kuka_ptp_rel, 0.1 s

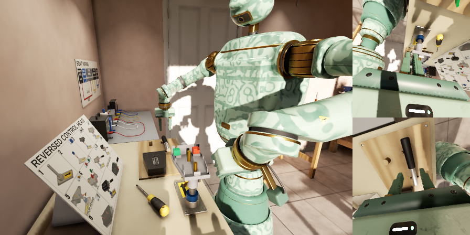R joints 31 66 -50 124 94 -104 4, 331 -312 113, 0 1 -100, -98 18 0, 43. L joints 89 75 -108 105 145 -70 -68, 372 287 192, -11 -63 -77, 98 -17 0, 8. Torso joints 407. Base. Camera 635 599 455, -37 -89 -28, -92 38 -1

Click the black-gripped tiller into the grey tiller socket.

R: PTP_REL {A1 -1.39, A2 -0.89, A3 -0.02, A4 -1.87, A5 -2.21, A6 1.80, A7 -1.83}
L: GRIP(0.1)
